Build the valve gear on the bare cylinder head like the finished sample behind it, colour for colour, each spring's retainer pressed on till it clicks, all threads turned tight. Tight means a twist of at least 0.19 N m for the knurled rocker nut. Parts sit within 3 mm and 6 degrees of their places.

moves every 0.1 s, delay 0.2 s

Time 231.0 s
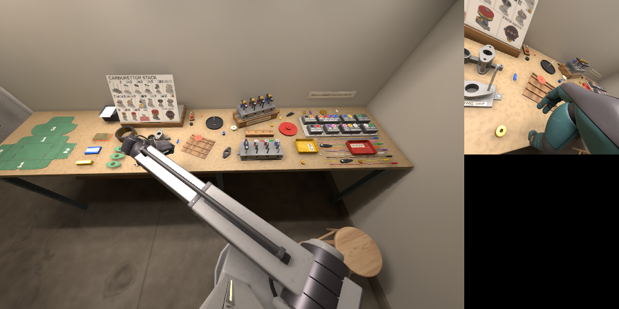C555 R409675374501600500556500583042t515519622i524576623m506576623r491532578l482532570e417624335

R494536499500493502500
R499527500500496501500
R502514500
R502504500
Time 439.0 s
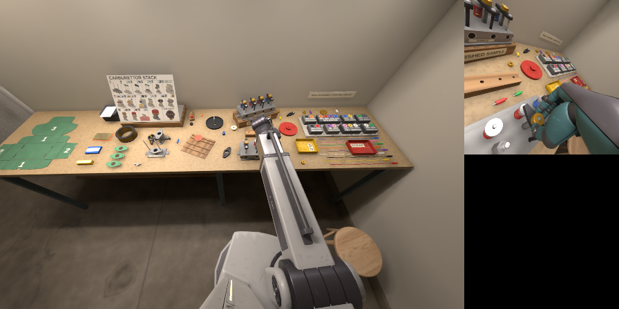C555 R555675398499600501587501549016t515531622i524563623m506563623r492528564l483531556e534624358

R501500500498551499500
R502500500498547499500
R502500500498529500500
hold
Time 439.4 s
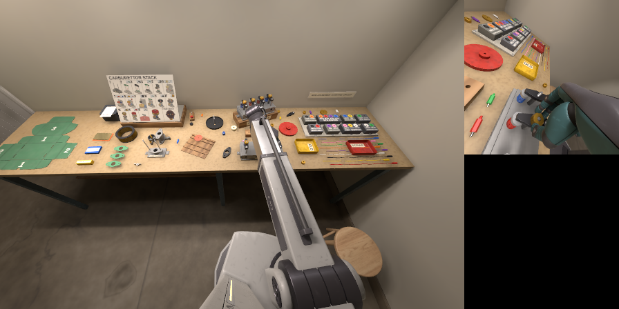C555 R555675398500600501597500474016t516531622i524563623m506562623r492528564l483531556e531624379

R501500500
hold
Rt501515495i499492498m500494497
Rt500505498i500497499m500498499r500500499
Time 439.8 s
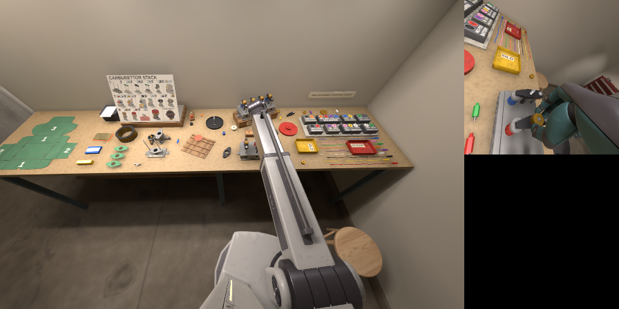C555 R555675398500600500581500442016t515531622i524563623m506562623r492528564l483531556e532624386

R501499500t500499500i500501500m500501500r500500499
Rr499500500
R501498500500497500500t500499500i499501500m500501500r499500500
R501499500500479500500m500501500r501500500
R501500500500460501500t500498500i500503500m500503500r501500500
R501500499501451501500t500497500i500503500m500503500
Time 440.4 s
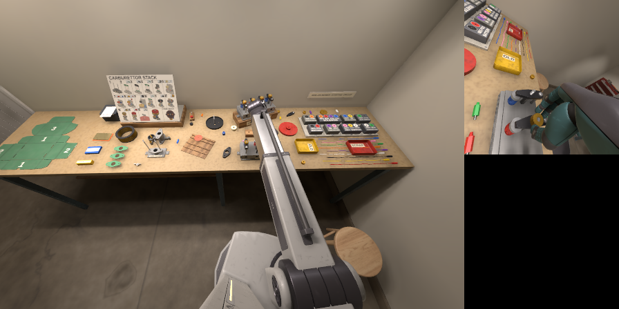C555 R555674398500600500585500447021t515528622i523565623m506564623r492528564l483531556e532624386

R501499500501449500500
R501499500501448500500m500502500r499501505l499501504
R501500500501448500500i500501500m500502500r499501506l500500505
R501500500501448501500l500500509
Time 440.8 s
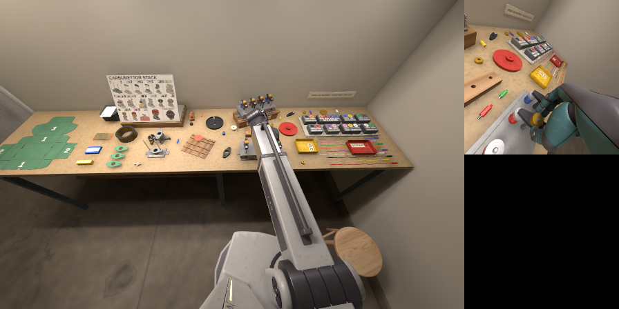C555 R555675398500600499599500517026t515526622i523567623m506567623r493528564l483531556e531624368

R501500500501449501500i500501500r499502508l500501507
R501500500502448501500r499502507l500501508
R501500500502449501500t500501500r499501505l500501506
R502499500502448501500
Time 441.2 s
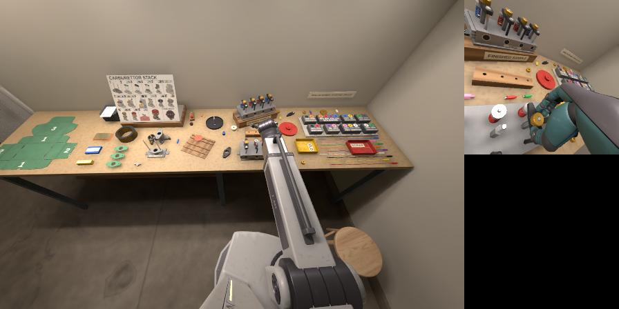C555 R555675398500600498558501582028t515525622i523568623m506569623r492530574l482531565e541624351

R502499500501448502500r500500501l500501502
R502499501501449502500
R502499502501449501500
R502499501501448501500
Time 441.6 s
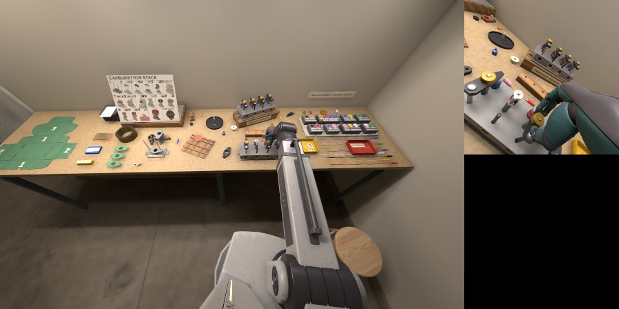C555 R555675398501600499484501599027t515526622i523569623m506569623r491531578l482532570e558624346

R501499501501448502500
R501499501500449502500
R501500501500449501500
R502500501500448501500
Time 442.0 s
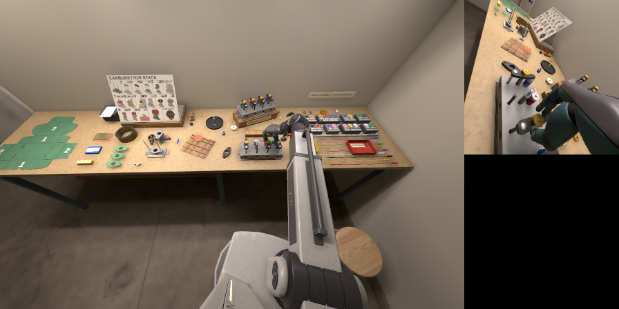C555 R555675398501600500425501567027t515526622i523569623m506569623r491531578l482532570e572624358

R502500501499448501500
R502499501499448501500
R501499501499453501500
R500500501499470501500
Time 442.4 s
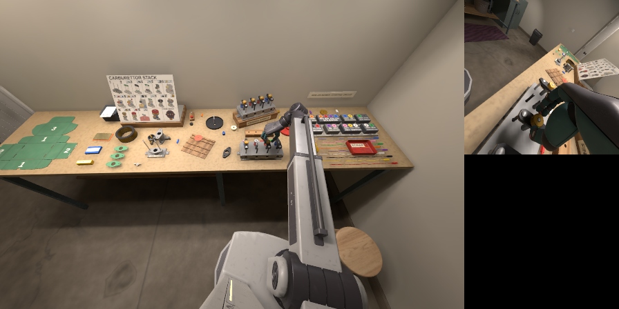C555 R555675398501600501401501486027t515526622i523569623m506569623r491531578l482532570e577624378

hold
R501499500499498500500
R501499500
Rt500502500m500498500
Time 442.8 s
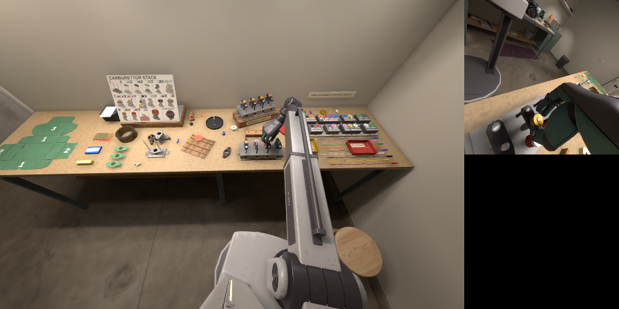C555 R555674398500600500413500451027t515526622i523569623m506569623r491531578l482532570e573624390

R501501500t500505500i500497500m500495500
R501501500500501500500
R501501500t499502500i500497500m500495500
R501501500500501500500t500499500i500497500m500495500
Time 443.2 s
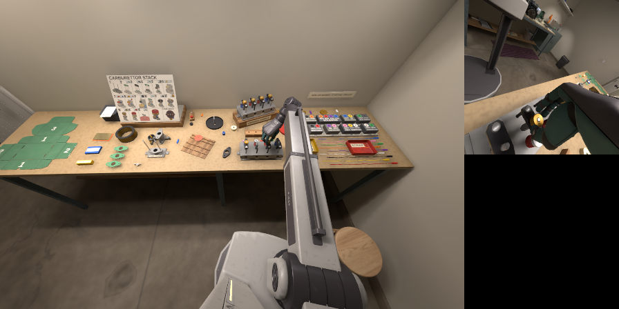C555 R555675398500600500413500452023t515529622i523567623m506566623r491531578l482532570e573624390

Ri500497500m500499500
R501500500500501500500i500497500m500501500
Ri500496500
R501500500500504500500t500503499i500501500m500498499
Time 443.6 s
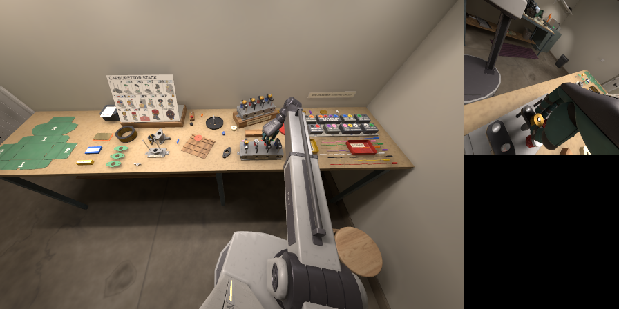C555 R555675398500600500412500453021t515528622i523564623m506564623r491531578l482532570e573625390

R501500500500522500500t501509497i500497499m500494498r500500498l501500499
R501500500500541500500t501512497i499495499m500493498r500499496l501499496
R501500500500549500500t501510497i499495499r500499496l502499496
R501500500500551500500t502511497i499495499m500494498r500499496l502499496
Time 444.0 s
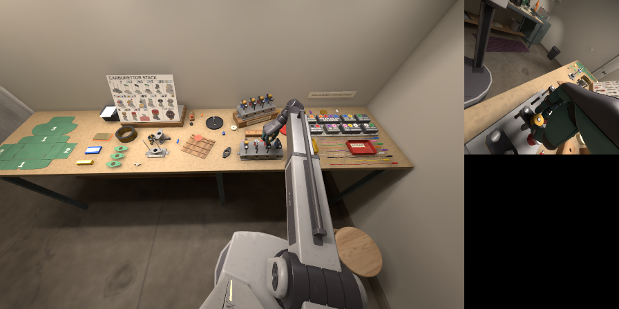C555 R554675398500600500403500474018t515529622i524563623m506563623r491531578l482532569e575624387

R501500500500551500500t502513496i499494498m499493497r500499496l502500496
R501500499500551500500t502515495i499493498m499492497r500499496l501499496
R501500499500551500500t503518494i499492498m499491496r500499496l501499496
R501500499500552500500t503519493m500490496r500499496l500499496
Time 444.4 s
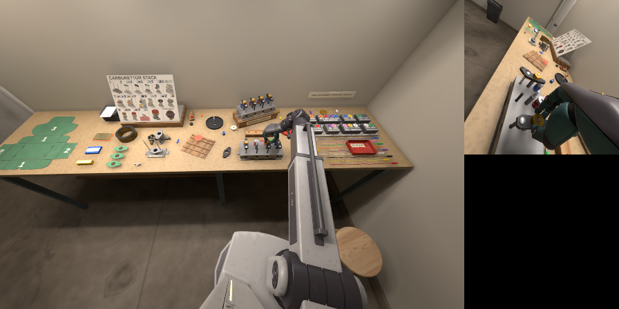C555 R555676398500600499412501548017t515530622i524562623m506562623r491530573l484531563e576625367

R501500499501551499500r500499496
R500500499501551499500i498491498r500499496
R500501499500551499500r500500496l500501499
R500501500500551499500
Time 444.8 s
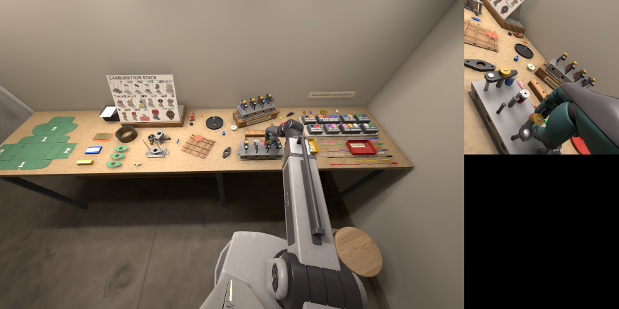C555 R555676398500600499471500596016t515531621i524563623m506562623r492529569l484530559e565624350

R500501500500551499500t503517494i498490497r500500496l500501499
R501501500499551499500
R501501500499551499500
R500501500499551498500
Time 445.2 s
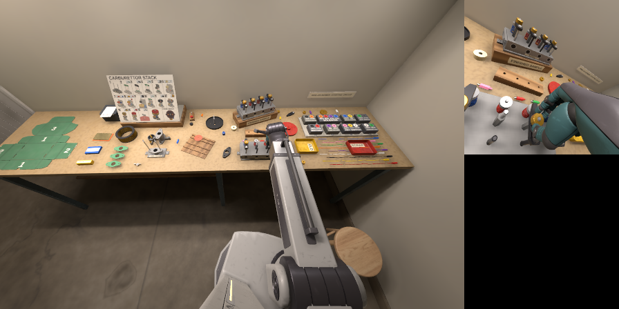C555 R555675398499600500546501589016t515531621i523563623m506562623r492528565l483531557e548624346

R500500500499551498500
R501500500499550499500
R501500500499552499500
R501500500499552499500
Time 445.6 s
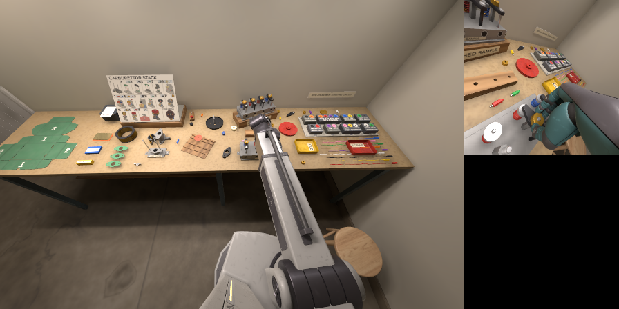C555 R555675398500600501595500532017t516531621i523563623m506562623r492528565l483531556e534624358

R501500501499551500500
R501500501498547500500
R501500501498529500500
hold
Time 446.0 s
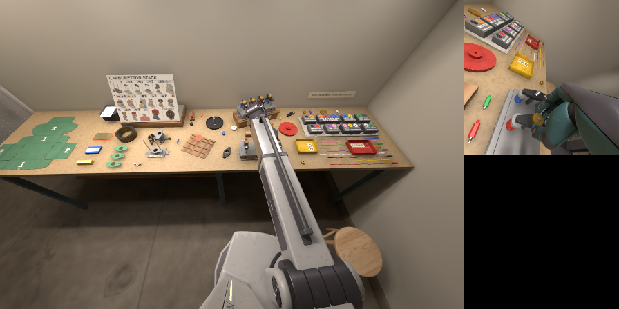C555 R555675398500600501590501457017t516531622i523563623m506562623r492528565l483531556e531625379

R501499500
hold
Rt501513496i499493498m500492497
Rt500505499i500498500m500497499r500500499
R501499500t500499500i500501500m500501500r500500501
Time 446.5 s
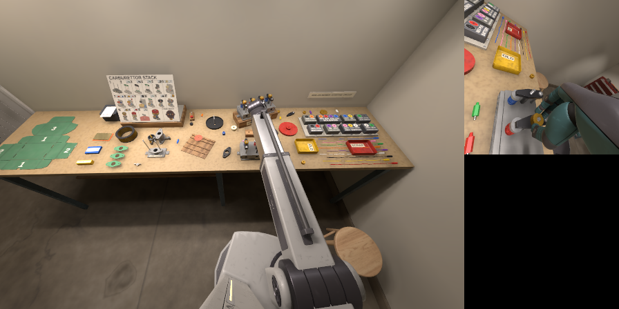C555 R555675398500600500582500442017t516531622i523563623m506562623r492528565l483531556e533625386

R501498500r499500500
R501498500500497500500i500501500m500501500r500500499
R501499500500480500500t500499500r500500499
R501500500501461500500t500497500i500503500m500503500
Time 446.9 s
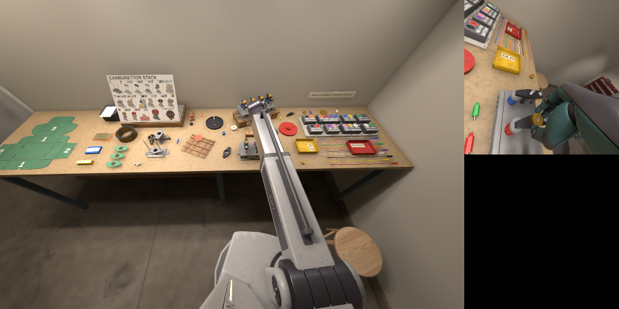C555 R555675398500600500582500443020t515529622i524565623m506564623r492528565l483531557e533624386

R501500500501453500500i500503499m500503499
R501500500500451500500i500502499
R502500500501450500500m500503500r500501505l500500506
R502500500501451501500i500501500r500501506l500500505
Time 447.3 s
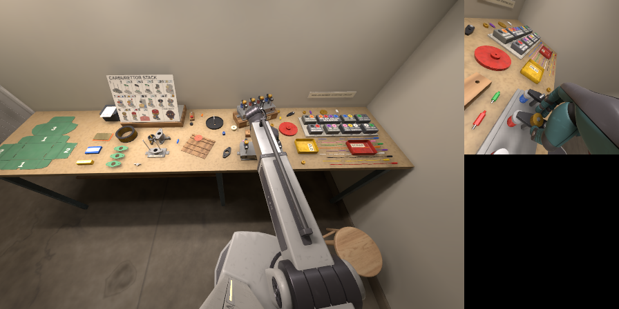C555 R555675398500600500600500497026t515526622i524567623m506567623r492528565l483531557e530624373

R501500500501451501500l499501507
R500500500501451501500r500501503l500500504
R501499500501450501500i500501500r500501503l500500506
R502499500502451501500r500501503l500501506
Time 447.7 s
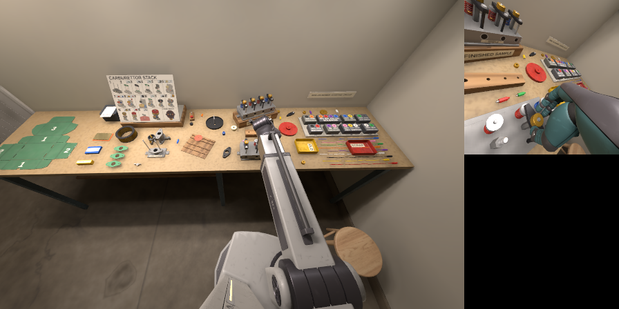C555 R555675398500600499575501566028t515526622i524568623m506569623r492529571l482531563e537624355

R502500500502451501500r499501503l500501506
R502500500501451501500r499501503l500501502
R502499501501451501500l500501502
R501499501501451502500r500500501
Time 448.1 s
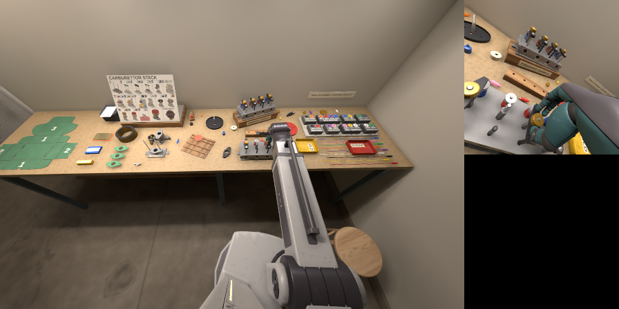C555 R555675398501600499520501598028t515526622i524569623m506569623r492531576l482532568e552624346

R501499501501450502500
R501499501501453502500
R502499501500471502500
hold
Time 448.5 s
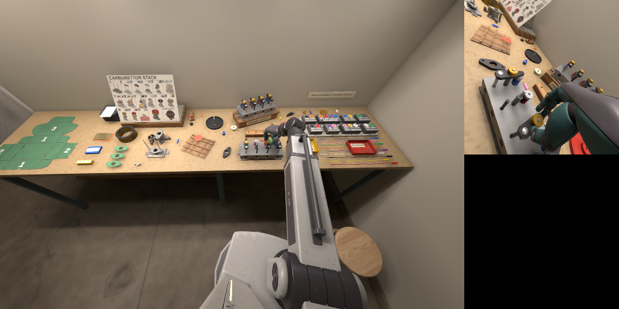C555 R555675398501600500441500581028t515526622i524569623m506569623r491531578l482532570e568624352

R501500500
R501500500500500500500
hold
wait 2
R501501500t500503500i500499500m500496500
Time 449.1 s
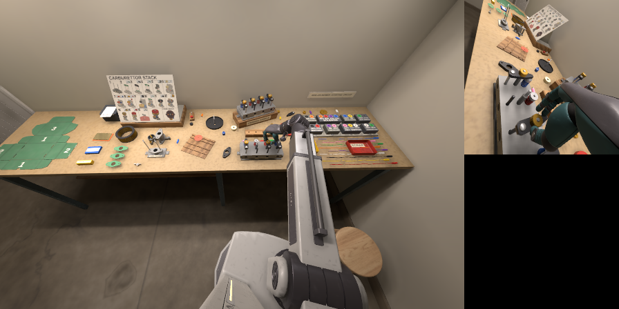C555 R555675398500600500428500570028t515526622i524569623m506569623r491531578l482532570e572624357

R501502500t500505500i500497500m500495500
R501502500500501500500m500495500
R501502500t500504500i500497500m500495500
R501502501500501500500t500499500i500497500m500499500
hold
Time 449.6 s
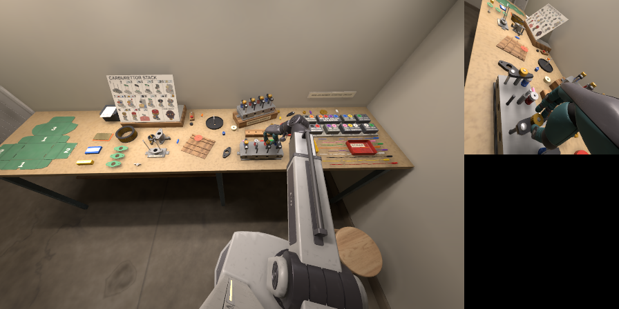C555 R555675398500600500429500570022t515529622i524567623m506565623r491531578l482532570e572624357

R501501500500501501500i500497500
R501500500500502501500t500501499i500499500m500498499
R501500500500509500500t501512496i499496499m500493497r500500498l501500499
R501500500500516500500t502523492i498491497m499488495r500499496l501499496
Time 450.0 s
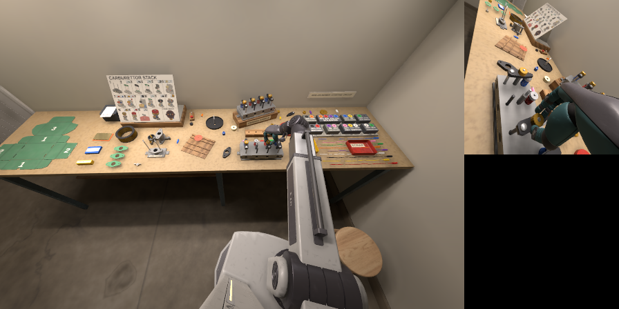C555 R555676398500600500430499572021t515528622i524564623m506564623r491531578l482532570e572625357

R501500500500519500500t503530488i498486496m499484493r500499496l502499496
R501500500500519500500t504528488r500499496l502499496
R501500500500519500500r500499496l502500496
R501500500500519499500r500499496l501499496
